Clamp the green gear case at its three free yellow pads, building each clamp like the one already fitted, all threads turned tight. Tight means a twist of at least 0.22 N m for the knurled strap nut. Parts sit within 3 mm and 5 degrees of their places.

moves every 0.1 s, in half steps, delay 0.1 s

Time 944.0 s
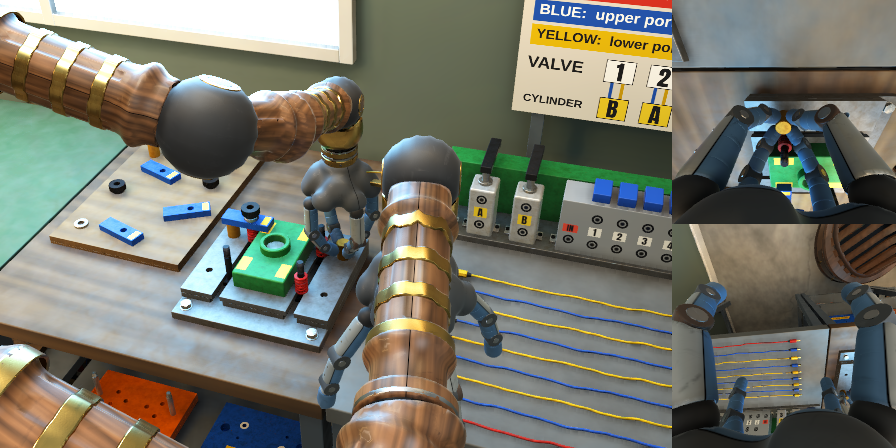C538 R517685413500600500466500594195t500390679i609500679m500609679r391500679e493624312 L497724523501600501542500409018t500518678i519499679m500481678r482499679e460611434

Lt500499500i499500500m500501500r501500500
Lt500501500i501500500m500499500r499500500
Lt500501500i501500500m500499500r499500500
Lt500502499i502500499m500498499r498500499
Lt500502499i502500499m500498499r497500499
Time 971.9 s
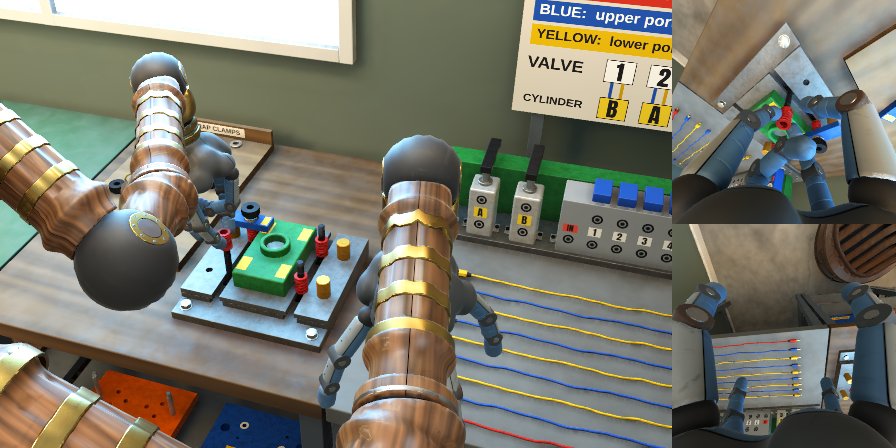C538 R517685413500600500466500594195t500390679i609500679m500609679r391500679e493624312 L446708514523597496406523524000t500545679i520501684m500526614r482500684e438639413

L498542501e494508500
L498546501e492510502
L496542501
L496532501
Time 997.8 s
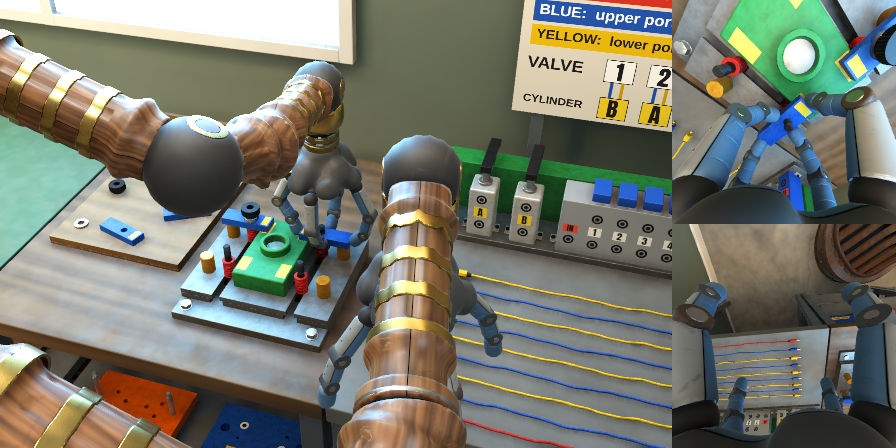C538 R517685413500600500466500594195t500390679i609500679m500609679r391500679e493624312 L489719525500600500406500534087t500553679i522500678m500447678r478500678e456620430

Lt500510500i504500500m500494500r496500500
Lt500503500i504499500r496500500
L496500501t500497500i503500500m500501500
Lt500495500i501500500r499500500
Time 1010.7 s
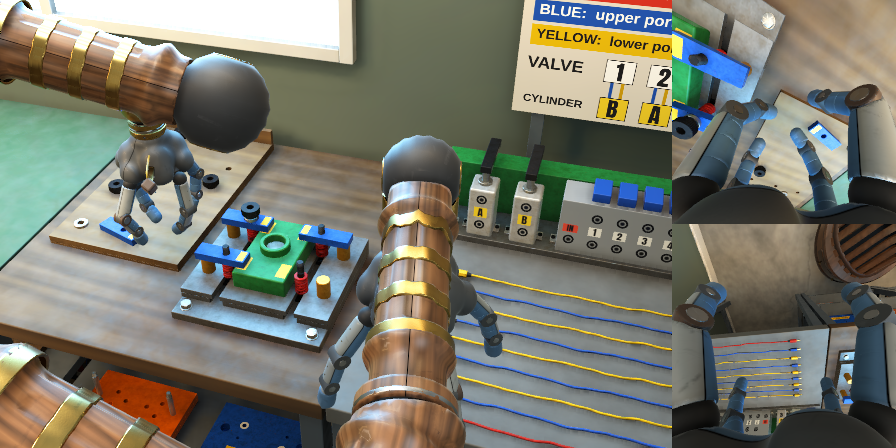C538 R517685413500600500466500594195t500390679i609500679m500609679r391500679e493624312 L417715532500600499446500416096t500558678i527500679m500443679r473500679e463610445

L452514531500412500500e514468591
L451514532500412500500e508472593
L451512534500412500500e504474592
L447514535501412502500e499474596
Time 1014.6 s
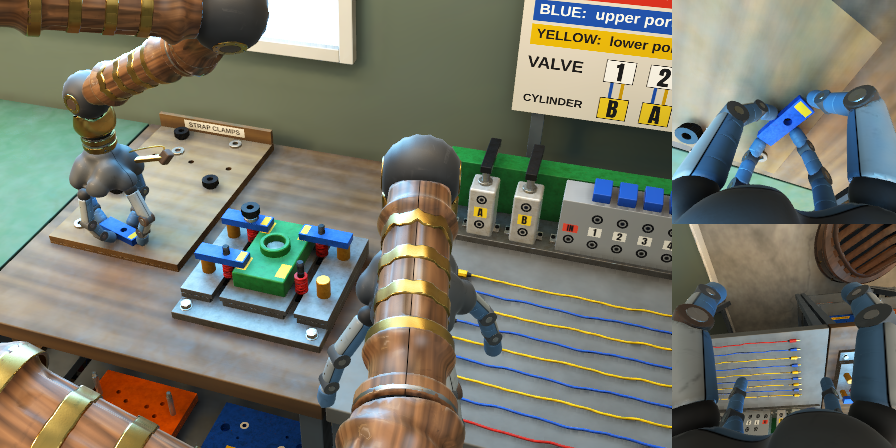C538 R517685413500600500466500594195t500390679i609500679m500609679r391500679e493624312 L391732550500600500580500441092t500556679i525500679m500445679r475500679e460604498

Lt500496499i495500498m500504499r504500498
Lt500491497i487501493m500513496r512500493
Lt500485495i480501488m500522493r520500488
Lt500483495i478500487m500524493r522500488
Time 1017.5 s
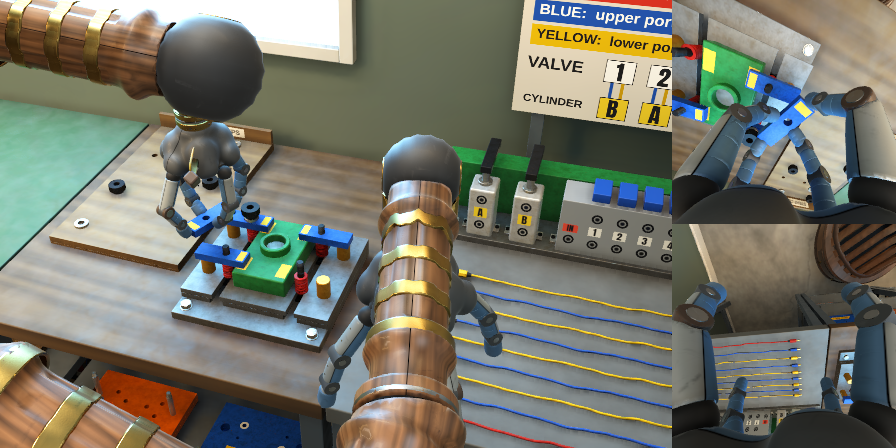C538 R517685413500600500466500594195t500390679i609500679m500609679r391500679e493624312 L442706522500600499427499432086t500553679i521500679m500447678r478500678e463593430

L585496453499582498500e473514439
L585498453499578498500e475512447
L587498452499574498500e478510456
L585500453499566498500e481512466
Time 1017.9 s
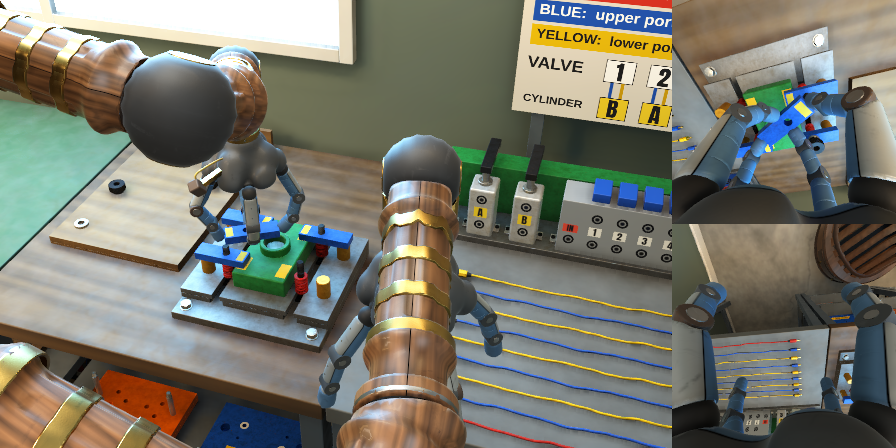C538 R517685413500600500466500594195t500390679i609500679m500609679r391500679e493624312 L461706511499600499401499488086t500553679i521500679m500447678r478500678e457596416

L574502460499552496500e485510473
L558506468499538498500e490512486
L536508480501522498500e495510495
L518510489499508498500
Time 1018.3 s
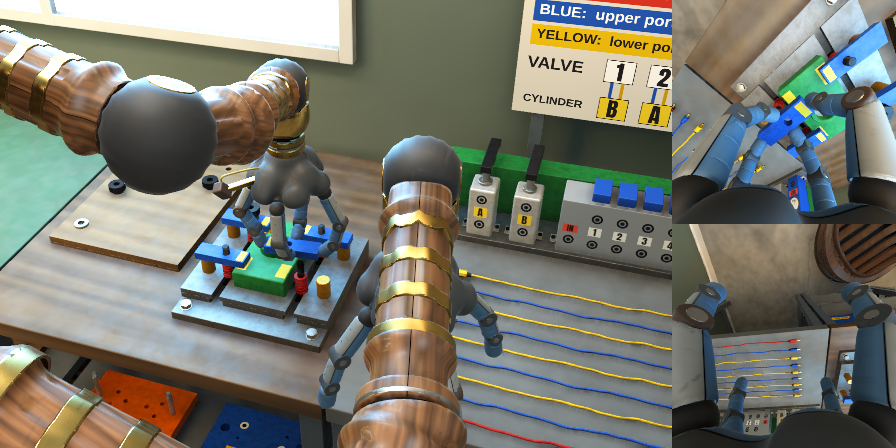C538 R517685413500600500466500594195t500390679i609500679m500609679r391500679e493624312 L478707502499600499404500529086t500553679i521500679m500447678r478500678e453598409

L503506497499502498500
hold
hold
hold
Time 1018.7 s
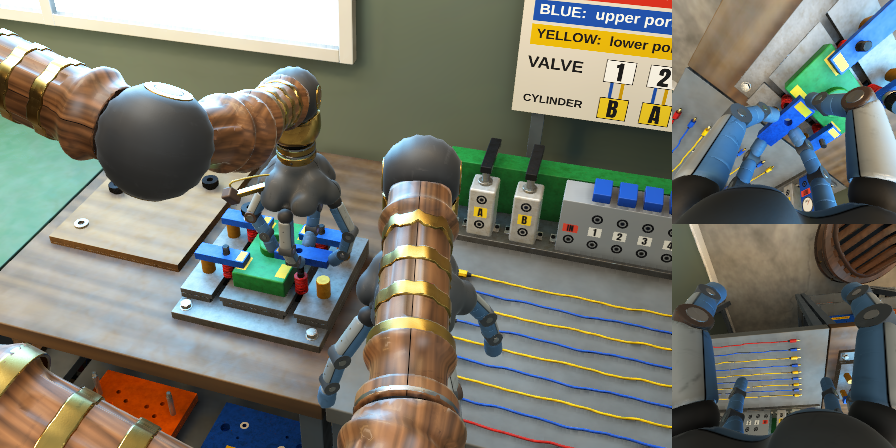C538 R517685413500600500466500594195t500390679i609500679m500609679r391500679e493624312 L481709501500600499406500534086t500553679i521500679m500447678r478500678e453599409

L498498501
L498500501
L498504501
L498508501
L498510501
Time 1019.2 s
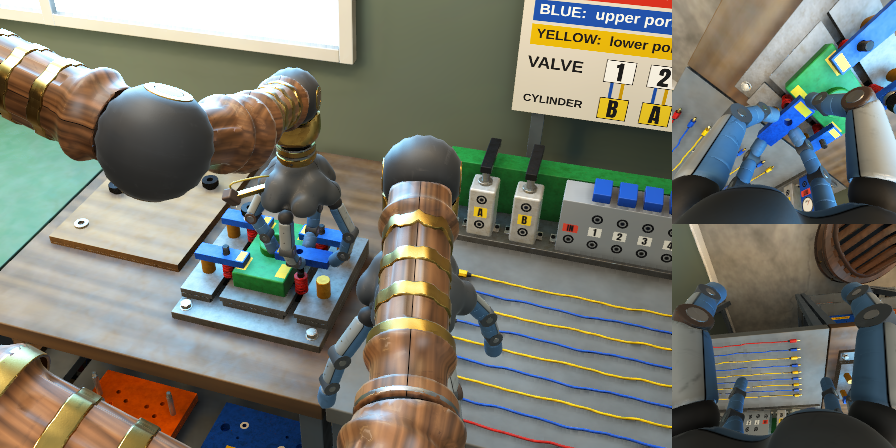C538 R517685413500600500466500594195t500390679i609500679m500609679r391500679e493624312 L481710501500600499406500533086t500553679i521500679m500447678r478500678e453600409

L496512501
L496516501
L496520501500502500500
L496526501
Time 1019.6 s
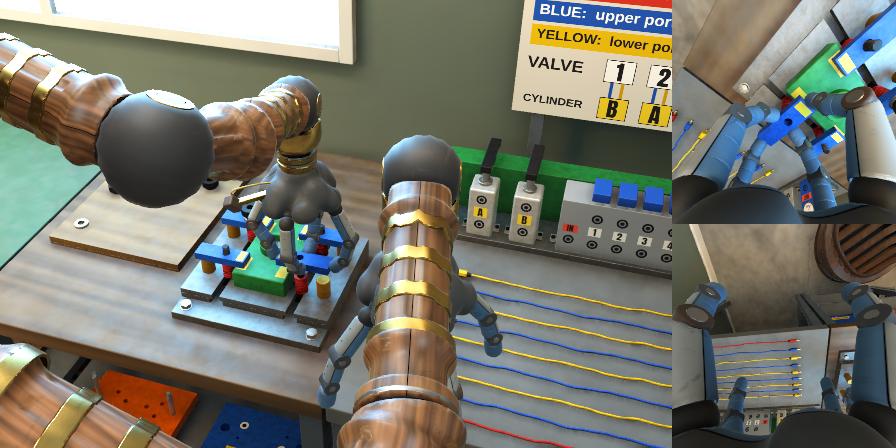C538 R517685413500600500466500594195t500390679i609500679m500609679r391500679e493624312 L481713501500600499406500533086t500553679i521500679m500447678r478500678e452602409

L498524501
L498516501
L496506501
L496500501
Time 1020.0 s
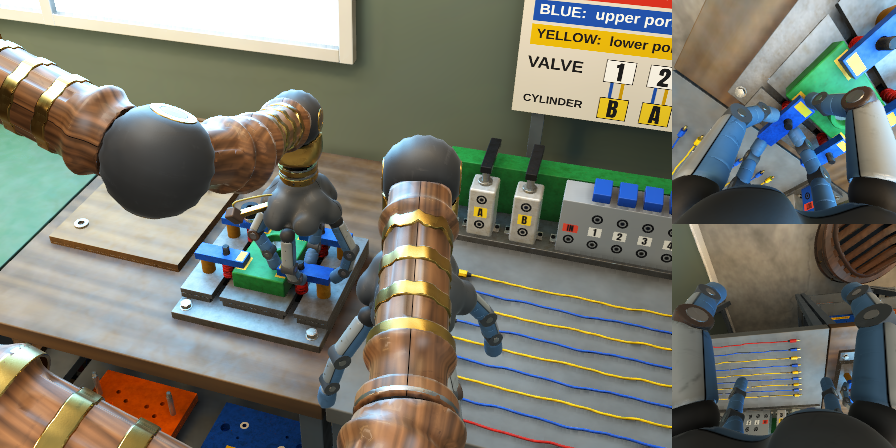C538 R517685413500600500466500594195t500390679i609500679m500609679r391500679e493624312 L481718501500600499406500534086t500553679i521500679m500447678r478500678e452606410

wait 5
L497496503
hold
hold
L498498501
L498500501t500488497i484500491m500518495r516500492
Lt500496499i494500498m500506499r505500498
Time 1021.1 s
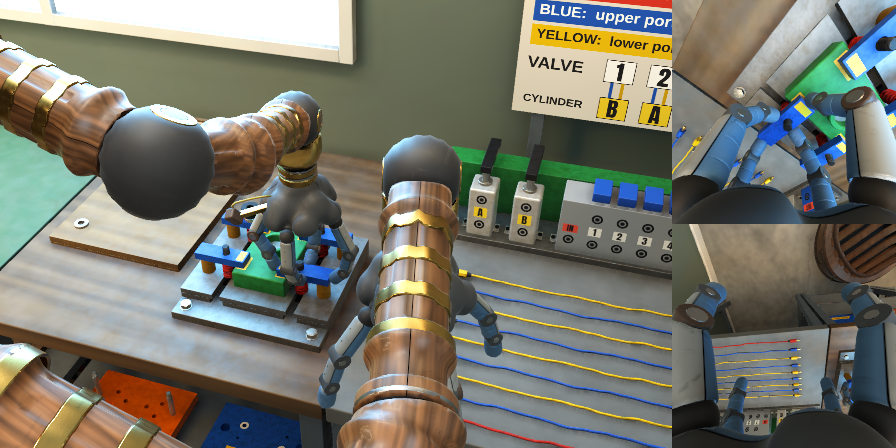C538 R517685413500600500466500594195t500390679i609500679m500609679r391500679e493624312 L481719501500600499406500534086t500553679i521499679m500447678r478500678e452606410

Lt500501500i501500500m500499500r499500500
Lt500501500i501500500m500499500r499500500
Lt500502500i502500500m500499500r499500500
Lt500502500i502500500m500498500r498500500
Lt500506500i507500500m500495500r493500500
Lt500512500i518500500m500489500r481500500
Lt500517500i526500500m500487500r474500500
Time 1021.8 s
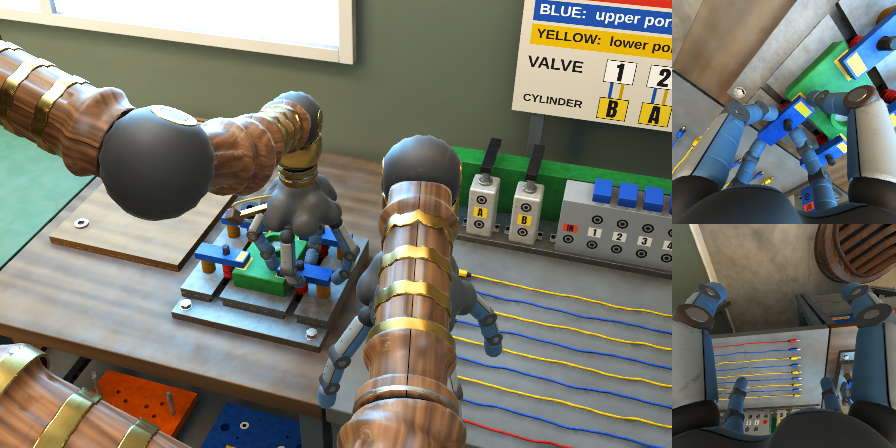C538 R517685413500600500466500594195t500390679i609500679m500609679r391500679e493624312 L481719501500600499406500534095t500557679i526499679m500443679r473500679e452606410

Lt500510500i526500500m500492500r473500500
Lt500502500i520500500m500498500r481500500
Lt500496500m500502500
Lt500495500m500504500
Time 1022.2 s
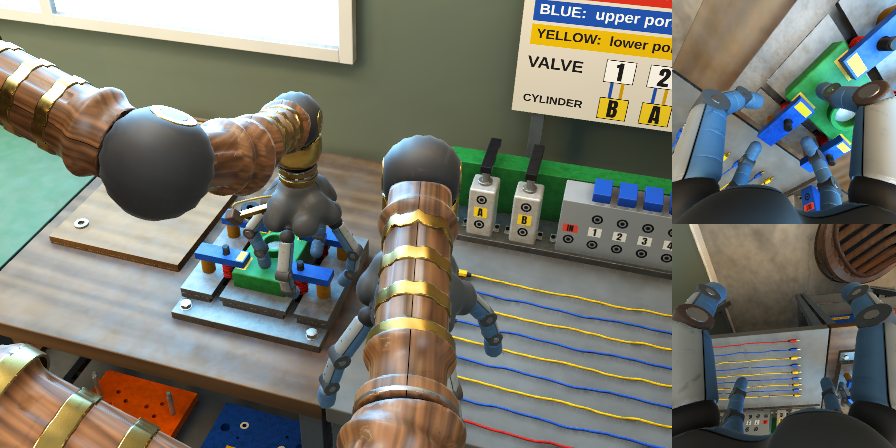C538 R517685413500600500466500594195t500390679i609500679m500609679r391500679e493624312 L481719501500600499406500534119t500571679i554499679m500432679r444500679e452606410

Lt500495500m500505500
Lt500495500m500505500
Lt500496500m500505500
hold
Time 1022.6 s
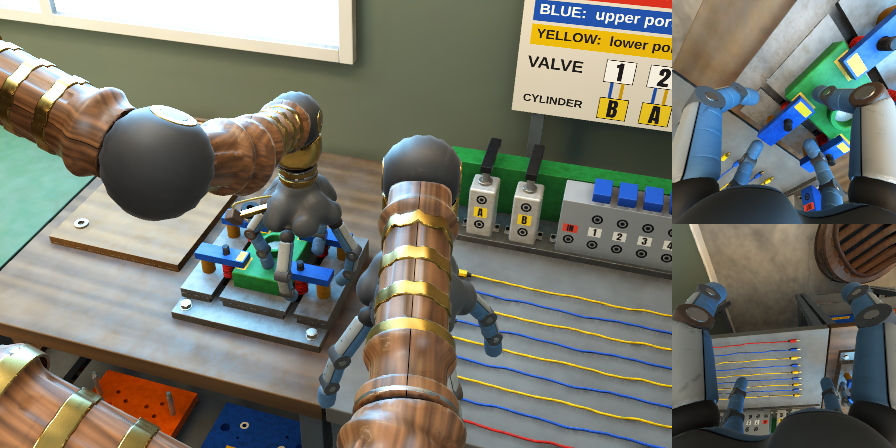C538 R517685413500600500466500594195t500390679i609500679m500609679r391500679e493624312 L481719501500600499406500534108t500565679i559499679m500437679r440500679e452606410

hold
Lt500499500
hold
L496496501
L496484501e505488503
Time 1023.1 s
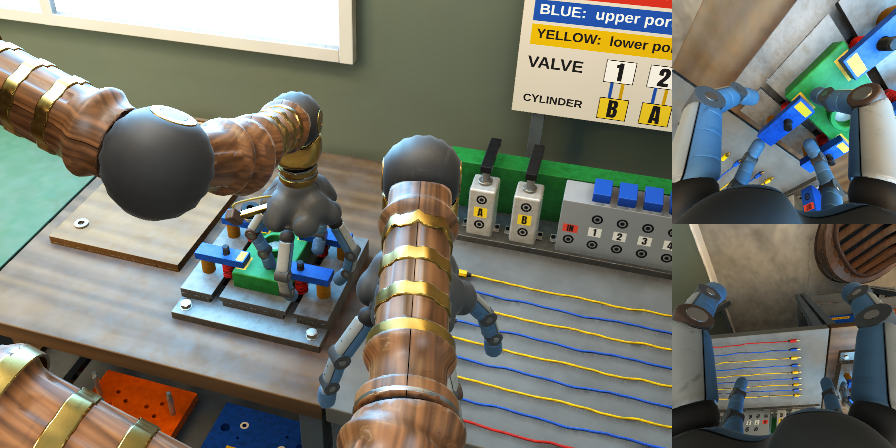C538 R517685413500600500466500594195t500390679i609500679m500609679r391500679e493624312 L481719501500600499406500534103t500562679i560499679m500440679r440500679e452606410

L499470502t500499500e506478500
L499452502t500498500e505470495
L496440501e502470491
L496448499e503472495
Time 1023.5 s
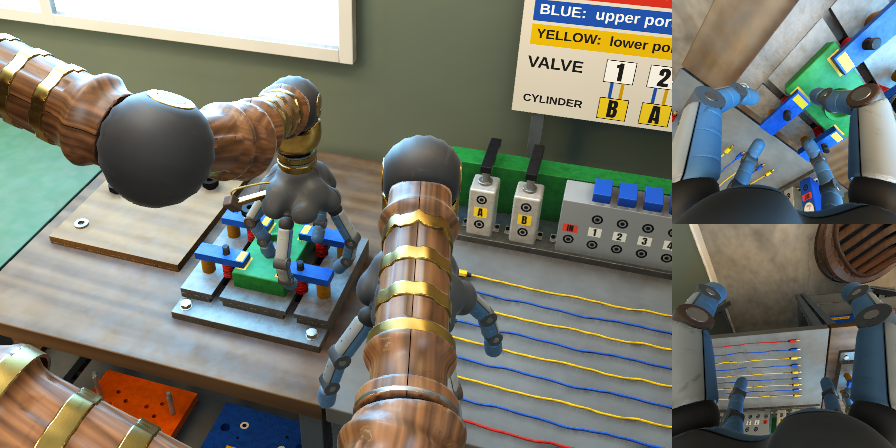C538 R517685413500600500466500594195t500390679i609500679m500609679r391500679e493624312 L481711501500600500406501534101t500561679i560499679m500440679r440500679e453602409

L498468501
L499486502
hold
hold
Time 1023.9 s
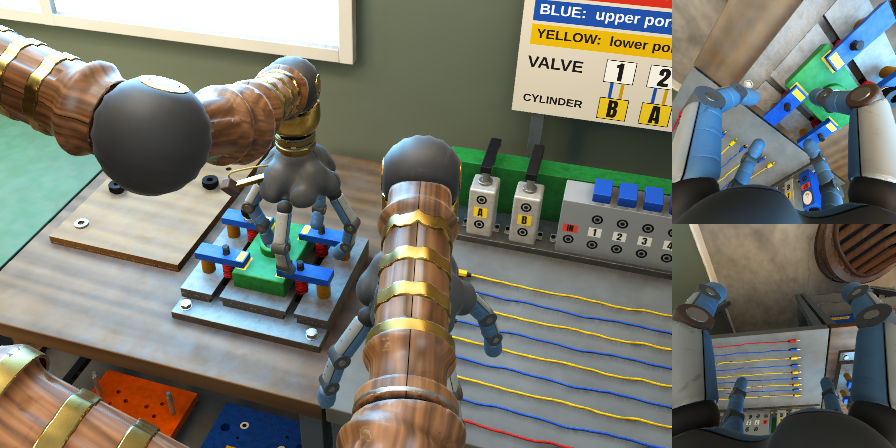C538 R517685413500600500466500594195t500390679i609500679m500609679r391500679e493624312 L481705501500600500406500534101t500560679i560499679m500440679r440500679e453597408

hold
Lt500499500
Lt500491503i496500503m500505503r504500503
Lt500463503i487498508m500513508r513498508
Lt500438495i480496509m499520509r520497509
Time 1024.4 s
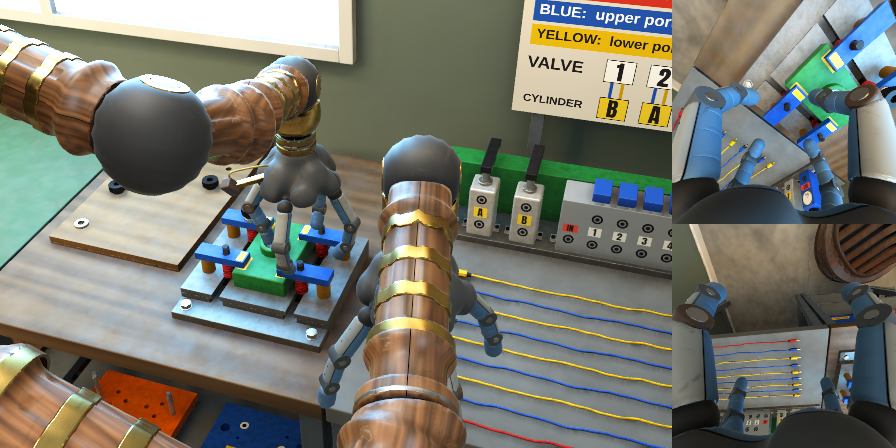C538 R517685413500600500466500594195t500390679i609500679m500609679r391500679e493624312 L481705501500600499406500534097t500558680i559499680m500441680r441500680e453597408

Lt500426478i479496506m499521506r521497506
Lt500448477i482497502m499518503r518498503
L496498501t500475484
L496498501502500499500t500495497i496500500m500505499r505500499
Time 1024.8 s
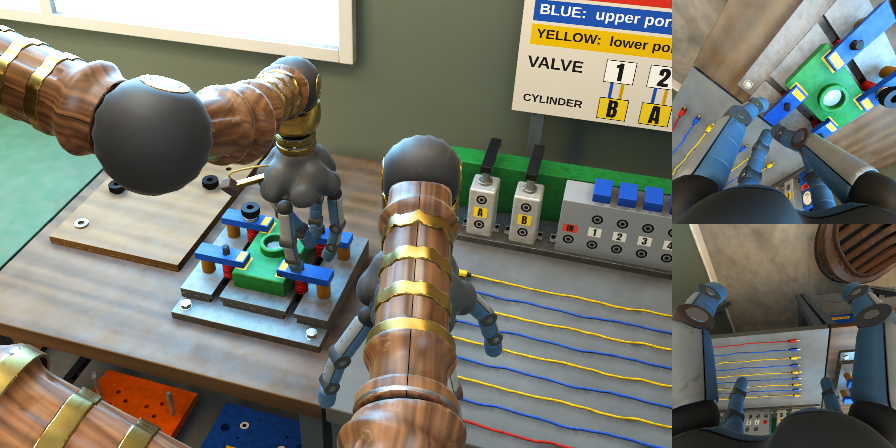C538 R517685413500600500466500594195t500390679i609500679m500609679r391500679e493624312 L481705501500600499406500534000t500479666i539495690m499461690r461497690e453597408

Lt500504503i496501496m500512494r505501495
Lt500506505i494503482m501508481r506502481
Lt500521514i497504459m501502459r506503460
Lt500518512i504504450m501496450r495503451
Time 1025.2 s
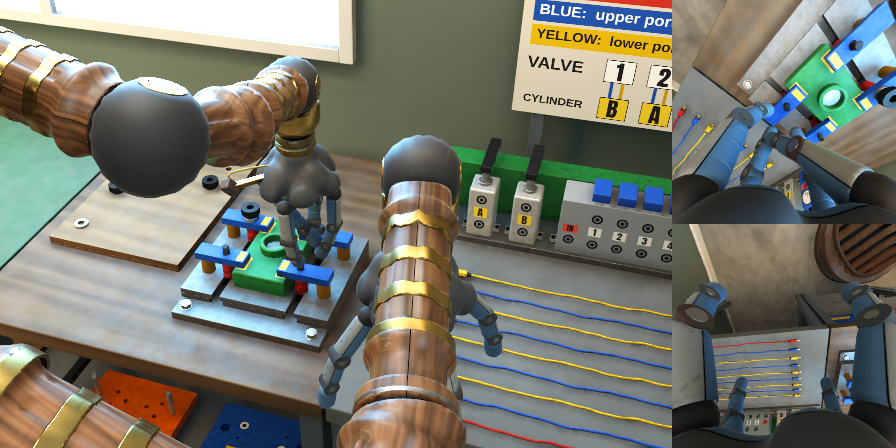C538 R517685413500600500466500594195t500390679i609500679m500609679r391500679e493624312 L481705501500600500406500534000t500476663i528496683m499472684r473497683e452597407

Li508502467m501500462r489502465
Lt500511506i508501488m500499479
Li506500497m500496494r494500495
Lt500505503i504500496m500497496
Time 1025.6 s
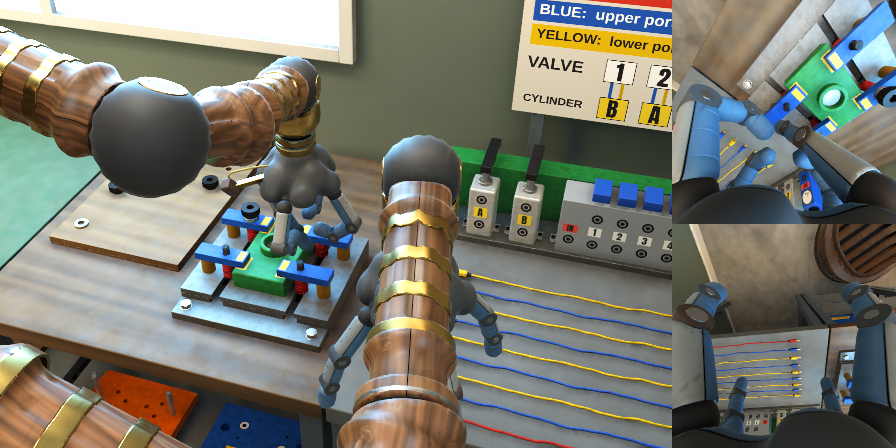C538 R517685413500600500466500594195t500390679i609500679m500609679r391500679e493624312 L481705501500600500406500534006t500495676i531500636m500469636r468500634e452597407

L497498503i502500496m500497499
L494488508
L487480520500498500500
L472482549500494500500
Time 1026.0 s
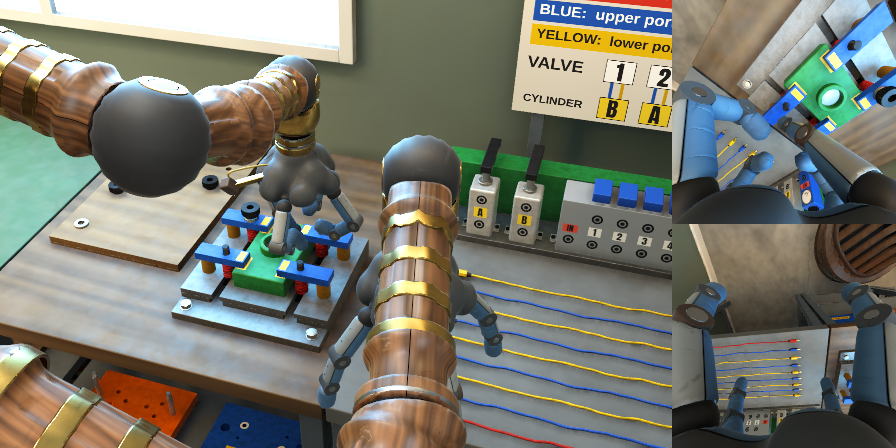C538 R517685413500600500466500594195t500390679i609500679m500609679r391500679e493624312 L480704502500600500406500534014t500500679i534500632m500466632r466500632e452597407

L457490578499492498500e530506560
L449500594499488498500e537506577
L448506599499486498500e534514580
L447510597501484498500e528522582
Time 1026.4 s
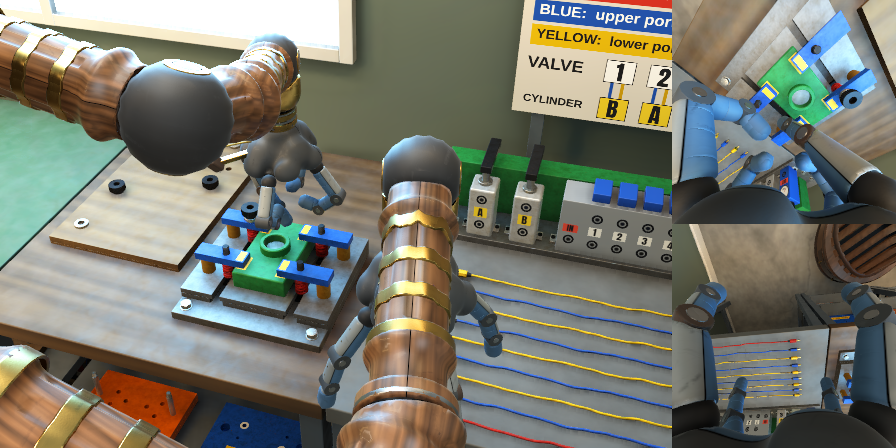C538 R517685413500600500466500594195t500390679i609500679m500609679r391500679e493624313 L472701516501600500404501528015t500500679i534500632m500466632r466500632e458597418

L445510595501484498500e525522585
L445508595501484498500e521522587
L445508597503482497500e517522595
L446510599503480497500e513522596
